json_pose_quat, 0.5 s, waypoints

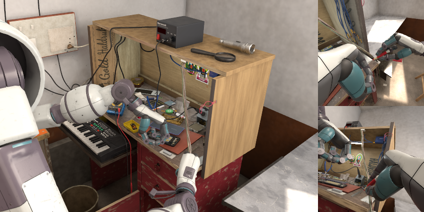R 650 -192 830, 61 61 -50, 56 11 82, 0, tips 21 43 153, 24 70 155, 9 56 79. L 596 -69 861, -23 -35 -91, -86 51 2, 0, tips 25 -50 133, 28 -66 135, 9 -55 84. Base. Camera -74 -853 1592, 58 66 -47, 76 -65 3
{"right": {"position": [0.650, -0.192, 0.830], "rotation": [0.113, 0.456, 0.736, 0.487], "gripper": 0.000, "thumb": [0.021, 0.043, 0.153], "index": [0.024, 0.070, 0.155], "middle": [0.009, 0.056, 0.079]}, "left": {"position": [0.596, -0.069, 0.861], "rotation": [0.189, 0.483, -0.849, 0.097], "gripper": 0.000, "thumb": [0.025, -0.050, 0.133], "index": [0.028, -0.066, 0.135], "middle": [0.009, -0.055, 0.084]}, "base": [0.000, 0.000, 0.000]}

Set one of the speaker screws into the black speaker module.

{"right": {"thumb": [0.023, 0.052, 0.150], "index": [0.026, 0.062, 0.153]}, "left": {"position": [0.645, -0.063, 0.846], "rotation": [0.117, 0.636, -0.759, 0.073], "thumb": [0.024, -0.051, 0.131], "index": [0.028, -0.064, 0.134]}}
